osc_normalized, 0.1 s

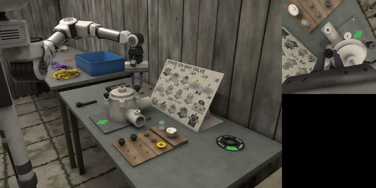R 681 -106 960, 0 -1 -100, -82 57 0, 27. Base. Camera 50 -892 1310, 60 72 -37, 76 -65 -3

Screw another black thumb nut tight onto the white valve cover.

[0.006, 0.000, -0.011, 0.000, 0.000, 0.000, 0.71, 0.000, 0.000, 0.000]
